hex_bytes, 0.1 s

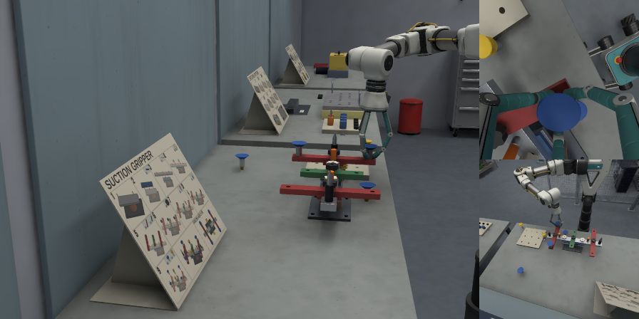R 404 475 1716, -4 100 -1, 33 0 -94, 13, tips 0 -12 197, 12 5 197, -12 6 197. Base. Camera 603, 0 27 96, 100 0 0

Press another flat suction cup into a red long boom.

8008087B5800800800D9F800800800800800800800800800800800800
